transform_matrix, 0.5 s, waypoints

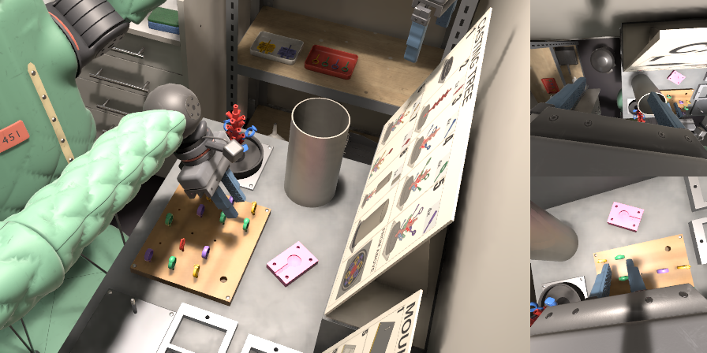R 569 94 81, 48 14 -87, 28 -96 0, 28. L 721 414 322, 0 0 -100, 0 -100 0, 110. Camera 950 -414 899, -35 55 -76, 81 58 5
right matrix: 0.833 0.280 0.477 0.569 0.244 -0.960 0.137 0.094 0.497 0.002 -0.868 0.081; gripper: 0.028
left matrix: 1.000 0.000 -0.002 0.721 0.000 -1.000 -0.002 0.414 -0.002 0.002 -1.000 0.322; gripper: 0.110

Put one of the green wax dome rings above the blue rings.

right matrix: 0.830 0.273 0.486 0.590 0.236 -0.962 0.139 0.098 0.506 0.000 -0.863 0.040
left matrix: 1.000 0.000 -0.001 0.722 0.000 -1.000 -0.002 0.415 -0.001 0.002 -1.000 0.321
